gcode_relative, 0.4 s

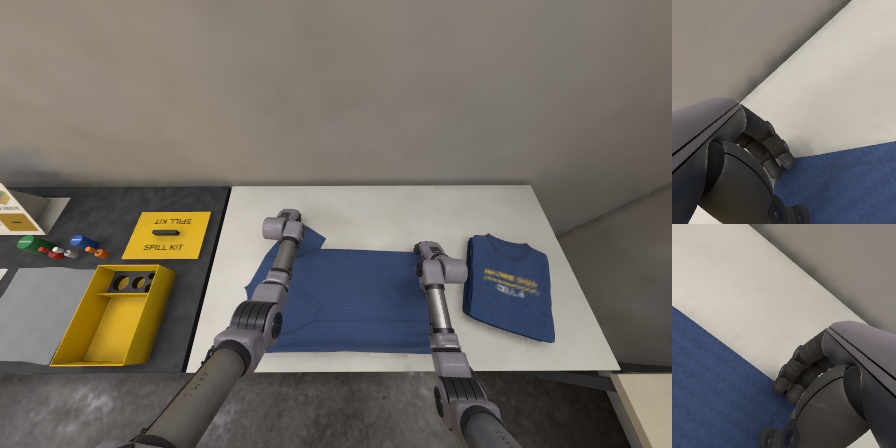R 506 -328 29, 0 0 -100, 100 1 0, 32, tips 15 24 124, 23 70 125, 5 70 125, -13 71 122, -33 72 109. L 644 171 30, 0 0 -100, -99 13 0, 34, tips 15 -23 124, 23 -72 126, 5 -71 125, -13 -72 122, -33 -72 110. Base. Head 0 63. Camera 223 0 885, 45 0 -89, 0 -100 0

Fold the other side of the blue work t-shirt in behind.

T1 G91 G1 X-0.2 Y0.3 Z-9.9 A0.0 B0.0 C0.0 S32.1
T2 G91 G1 X-0.2 Y-0.2 Z-10.3 A0.0 B0.0 C0.0 S34.0
